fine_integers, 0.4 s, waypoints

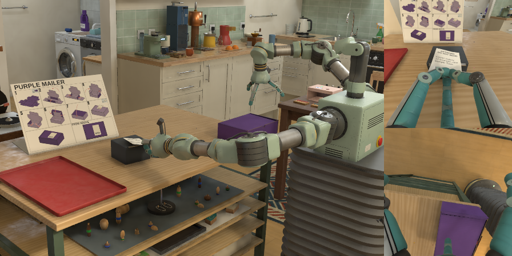R 584 -212 1035, 3 -17 -99, -93 35 -8, 142, tips 0 -108 127, 93 53 131, -95 55 129. L 585 553 978, 96 -14 -25, 0 -87 49, 0, tips 0 8 144, 6 1 145, -3 -4 145. Base. Camera -669 1713 1587, 63 -71 -30, -74 -67 3
58358,-21249,103452,17296,-25202,2378,14210,0,-10800,12750,9266,5333,13081,-9469,5463,12922,58523,55250,97803,21660,4184,16153,0,0,785,14405,616,106,14535,-278,-420,14461,0,0,0

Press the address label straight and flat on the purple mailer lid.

58417,-21230,103423,17296,-25200,2378,14210,0,-10903,12652,9520,5472,12822,-9568,5513,12820,54474,55826,101766,21740,4232,16117,2128,0,-917,13402,-2086,1204,12434,1925,1173,12562,-12,7,-3
